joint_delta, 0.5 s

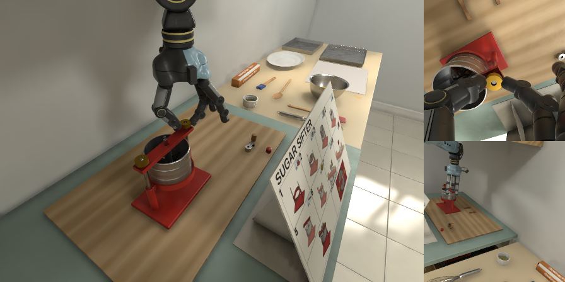R joints 58 69 81 104 -71 77 164, 703 -100 210, 0 0 -100, -53 -85 0, 21, tips 0 -24 175, 30 95 176, 0 20 177, -30 95 176. Torso joints 562. Camera 432 248 510, 38 -67 -64, -87 -50 1

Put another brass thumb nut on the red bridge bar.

R502505504499498504451502t500499500i500500500m500501500r500500500
